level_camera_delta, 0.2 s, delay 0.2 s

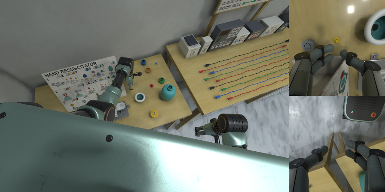R 313 688 99, 0 100 0, -100 0 4, 35, tips 0 -27 146, 12 25 146, -12 25 146. L -98 783 440, 0 100 -1, 18 -1 -98, 12, tips 0 15 144, 12 -14 146, -12 -14 146. Base. Camera 1573, 0 91 42, 100 0 0

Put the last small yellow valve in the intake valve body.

R500500500500500500501t500500500i500501500m500501500 L503541501500505500503t500502501i500498501m500499501 B500500500
